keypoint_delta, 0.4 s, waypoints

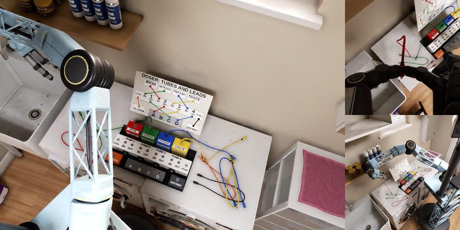R -484 897 760, 41 90 16, 41 -3 -91, 3, tips 0 -15 158, 30 95 177, 0 12 161, -30 95 176. Base. Camera 1401, 4 88 48, 100 -5 0

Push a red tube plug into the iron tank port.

R474605531554436558556437569t500516489i500500500m500477486r500500500 B500500500
